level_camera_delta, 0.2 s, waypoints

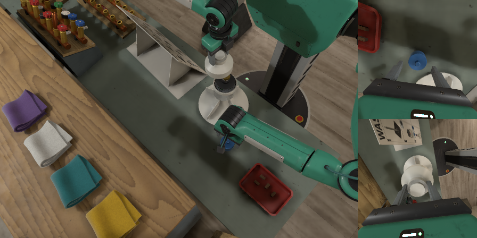R 55 741 539, 1 100 1, 78 -1 63, 51. L 88 993 324, 0 100 0, -80 0 60, 78. Camera 1076, -10 92 39, 99 11 0

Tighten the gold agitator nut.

R500499499500499500490 L499500500500500500500
